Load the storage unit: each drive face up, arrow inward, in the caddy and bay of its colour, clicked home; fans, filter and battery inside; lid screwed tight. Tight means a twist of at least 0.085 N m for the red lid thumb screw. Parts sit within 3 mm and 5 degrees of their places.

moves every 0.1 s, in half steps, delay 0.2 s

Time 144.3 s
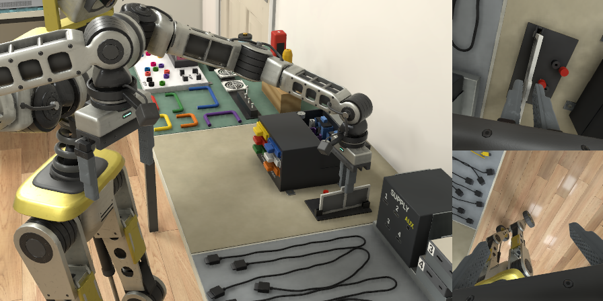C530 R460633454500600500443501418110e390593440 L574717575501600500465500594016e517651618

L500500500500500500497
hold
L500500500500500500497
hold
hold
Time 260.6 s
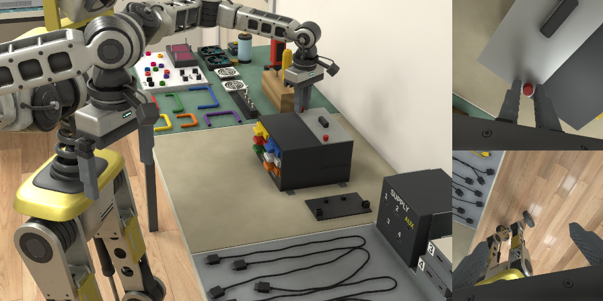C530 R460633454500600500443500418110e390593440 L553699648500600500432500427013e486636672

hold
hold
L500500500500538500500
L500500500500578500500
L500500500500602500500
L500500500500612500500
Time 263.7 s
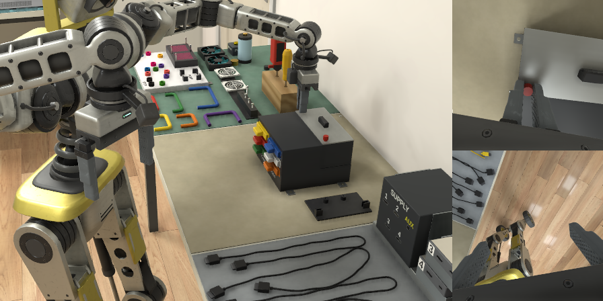C530 R460633454500600500443501418110e390593440 L553700648500600500511500401013e486636672

hold
L500500500500524500500
L500500500500542500500
L500500500500532500500
hold
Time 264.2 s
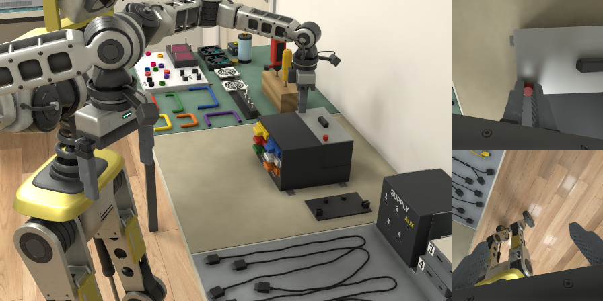C530 R460633454500600500443501418110e390593440 L553700648500600500496500400012e486636672

hold
L500500500500500500510
L500500500500500500509
hold
hold
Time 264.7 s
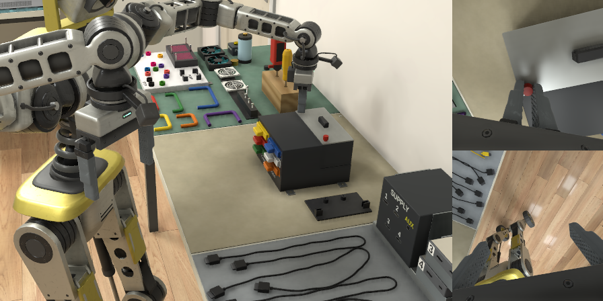C530 R460633454500600500443501418110e390593440 L553700648500600500482500402020e486636672

L500498500
L500484500
L498466501499498498512
L485452506498486492500
L468446513494472487520
L453452517491458482500
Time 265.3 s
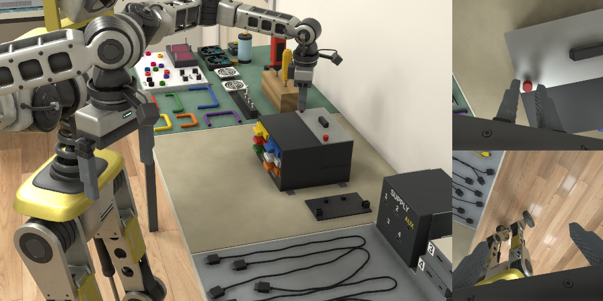C530 R460633454500600500443500418110e390593440 L553696648500600500482500402033e485635672

L445464519486450481518
L443470520482450480500e406436526
L449472518482454480509e403448519
L458478514486464485500e422462509
L472486510489474491500e449472502
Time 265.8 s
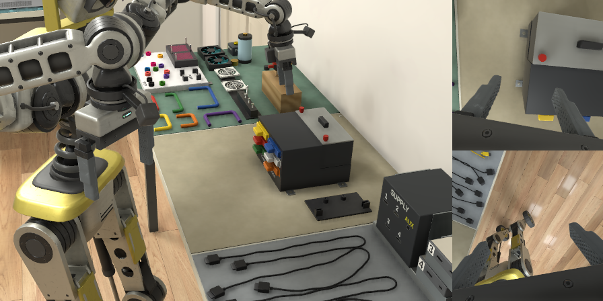C530 R460633454500600500443500418110e390593440 L541684652518598494519490402072e464620681

L487494506
L497498503498496499500
hold
hold
hold
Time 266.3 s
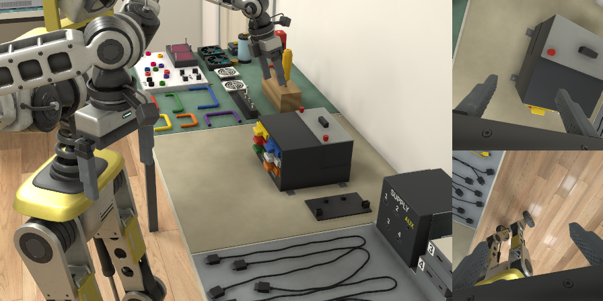C530 R460633454500600500443501418110e390593440 L534681655528595490538480410081e452613682

hold
hold
hold
hold
hold
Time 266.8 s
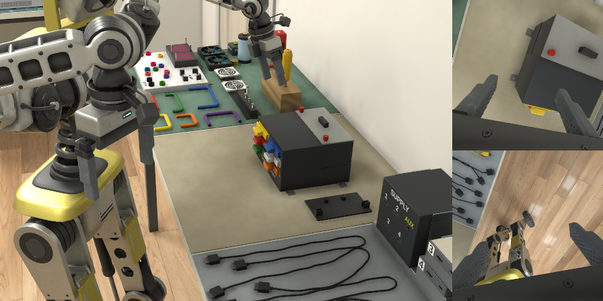C530 R460633454500600500443500418110e390593440 L534681655528595490538479410081e452613682

hold
hold
hold
hold
hold
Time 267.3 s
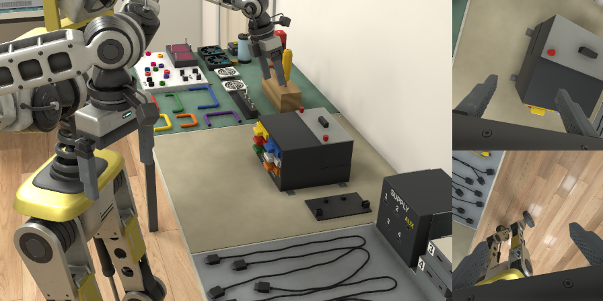C530 R460633454500600500443501418110e390593440 L534681655528595490538479410081e452613682

done
